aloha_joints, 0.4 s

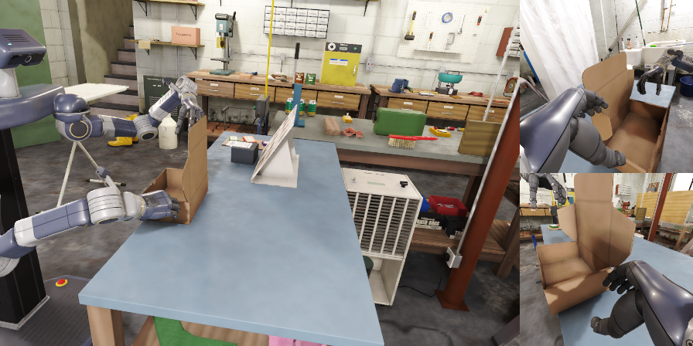R joints 38 68 -47 65 104 -83 -17, 565 -132 84, -26 58 -77, 70 67 26, 55, tips 15 12 124, 21 81 125, 4 82 125, -13 83 121, -28 84 109. L joints 54 83 -42 74 112 -87 -3, 518 225 226, -9 -58 -81, -79 54 -30, 80, tips 15 1 125, 21 -94 126, 4 -94 126, -13 -95 121, -27 -92 108. Torso joints 396. Base. Camera 953 -922 575, -11 92 -38, 99 15 7
[0.948, 1.447, -0.734, 1.297, 1.951, -1.526, -0.057, 0.83, 0.015, 0.001, 0.125, 0.021, -0.094, 0.126, 0.004, -0.094, 0.126, -0.013, -0.095, 0.121, -0.027, -0.092, 0.108, 0.667, 1.182, -0.821, 1.143, 1.809, -1.452, -0.298, 0.57, 0.015, 0.012, 0.124, 0.021, 0.081, 0.125, 0.004, 0.082, 0.125, -0.013, 0.083, 0.121, -0.028, 0.084, 0.109, 0.396, 0.000, 0.000, 0.000]

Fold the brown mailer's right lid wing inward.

[0.887, 1.493, -0.769, 1.399, 1.926, -1.533, -0.178, 0.83, 0.015, 0.001, 0.125, 0.021, -0.094, 0.126, 0.004, -0.094, 0.126, -0.013, -0.094, 0.121, -0.028, -0.096, 0.106, 0.640, 1.158, -0.782, 0.909, 1.838, -1.386, -0.267, 0.57, 0.015, 0.012, 0.124, 0.021, 0.081, 0.125, 0.004, 0.082, 0.125, -0.013, 0.082, 0.121, -0.028, 0.084, 0.109, 0.396, 0.000, 0.000, 0.000]
